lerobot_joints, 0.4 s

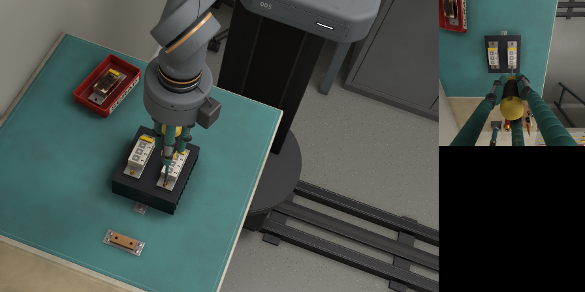R joints 55 -63 36 78 -22 78 -57, 570 -77 1039, 0 -1 -100, -68 74 0, 28. Torso joints 812. Base. Camera 1113 77 1915, -55 -7 -83, -33 93 14
{"j1.pos": 55.2, "j2.pos": -62.5, "j3.pos": 36.4, "j4.pos": 78.2, "j5.pos": -22.3, "j6.pos": 77.7, "j7.pos": -57.2, "grip.pos": 22, "t1.pos": 811.8, "forward.pos": 0.0, "left.pos": 0.0, "turn_left.pos": 0.0}

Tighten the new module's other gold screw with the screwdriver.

{"j1.pos": 55.0, "j2.pos": -62.5, "j3.pos": 36.3, "j4.pos": 77.9, "j5.pos": -22.4, "j6.pos": 78.1, "j7.pos": -106.2, "grip.pos": 15, "t1.pos": 810.9, "forward.pos": 0.0, "left.pos": -0.1, "turn_left.pos": 0.0}
